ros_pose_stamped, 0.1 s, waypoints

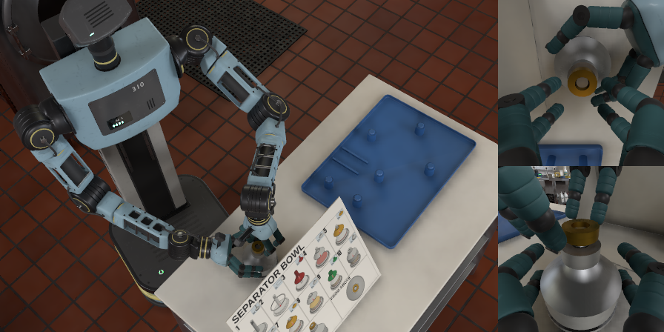R 545 104 55, 61 77 -17, 78 -62 0, 84, tips 19 -50 131, 19 50 131, -19 52 131, -19 -53 131. L 541 122 109, 0 0 -100, -96 -26 0, 45, tips 19 31 131, 19 -30 131, -19 -30 131, -19 30 131. Base. Camera 1246 -214 1627, -51 24 -83, 54 84 -9
right_pose: {position: {x: 0.5448, y: 0.1039, z: 0.0553}, orientation: {x: -0.689, y: -0.333, z: -0.580, w: 0.279}}
right_gripper: {position: 0.0839}
right_thumb: {thumb_x: 0.0187, thumb_y: -0.0500, thumb_z: 0.1310}
right_index: {index_x: 0.0186, index_y: 0.0501, index_z: 0.1311}
right_middle: {middle_x: -0.0186, middle_y: 0.0518, middle_z: 0.1308}
right_ring: {ring_x: -0.0186, ring_y: -0.0525, ring_z: 0.1309}
left_pose: {position: {x: 0.5408, y: 0.1225, z: 0.1090}, orientation: {x: 0.794, y: -0.607, z: 0.003, w: 0.000}}
left_gripper: {position: 0.0448}
left_thumb: {thumb_x: 0.0187, thumb_y: 0.0306, thumb_z: 0.1306}
left_index: {index_x: 0.0186, index_y: -0.0304, index_z: 0.1311}
left_middle: {middle_x: -0.0186, middle_y: -0.0297, middle_z: 0.1307}
left_ring: {ring_x: -0.0186, ring_y: 0.0295, ring_z: 0.1309}
base: {forward: 0.0000, left: 0.0000, turn_left: 0.000}

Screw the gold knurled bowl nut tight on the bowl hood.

right_pose: {position: {x: 0.5443, y: 0.1036, z: 0.0550}, orientation: {x: -0.690, y: -0.333, z: -0.580, w: 0.278}}
right_gripper: {position: 0.0850}
right_thumb: {thumb_x: 0.0187, thumb_y: -0.0498, thumb_z: 0.1310}
right_index: {index_x: 0.0186, index_y: 0.0505, index_z: 0.1313}
right_middle: {middle_x: -0.0186, middle_y: 0.0081, middle_z: 0.1257}
right_ring: {ring_x: -0.0186, ring_y: -0.0073, ring_z: 0.1258}
left_pose: {position: {x: 0.5324, y: 0.1191, z: 0.1092}, orientation: {x: 0.902, y: -0.432, z: 0.003, w: 0.000}}
left_gripper: {position: 0.0449}
left_thumb: {thumb_x: 0.0187, thumb_y: 0.0304, thumb_z: 0.1306}
left_index: {index_x: 0.0186, index_y: -0.0306, index_z: 0.1311}
left_middle: {middle_x: -0.0186, middle_y: -0.0293, middle_z: 0.1302}
left_ring: {ring_x: -0.0186, ring_y: 0.0290, ring_z: 0.1305}
base: {forward: 0.0000, left: -0.0002, turn_left: 0.000}
